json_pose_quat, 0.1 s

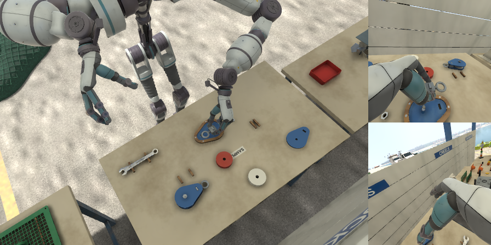R 581 -351 565, 68 35 -64, 46 -89 1, 119, tips 21 -14 152, 30 130 154, 6 130 155. L 626 -23 96, 1 -61 -79, -100 -1 0, 13, tips 22 -34 153, 23 -81 155, 9 -55 79. Base. Camera 1106 -381 1227, -45 20 -87, 54 84 -9
{"right": {"position": [0.581, -0.351, 0.565], "rotation": [0.095, -0.880, -0.218, -0.411], "gripper": 0.119, "thumb": [0.021, -0.014, 0.152], "index": [0.030, 0.130, 0.154], "middle": [0.006, 0.130, 0.155]}, "left": {"position": [0.626, -0.023, 0.096], "rotation": [0.227, 0.671, -0.668, 0.230], "gripper": 0.013, "thumb": [0.022, -0.034, 0.153], "index": [0.023, -0.081, 0.155], "middle": [0.009, -0.055, 0.079]}, "base": [0.000, 0.000, 0.000]}

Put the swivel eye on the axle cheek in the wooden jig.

{"right": {"position": [0.580, -0.351, 0.565]}, "left": {"position": [0.614, -0.039, 0.093], "rotation": [0.235, 0.673, -0.662, 0.234], "gripper": 0.000, "thumb": [0.025, -0.053, 0.148], "index": [0.026, -0.061, 0.149]}}
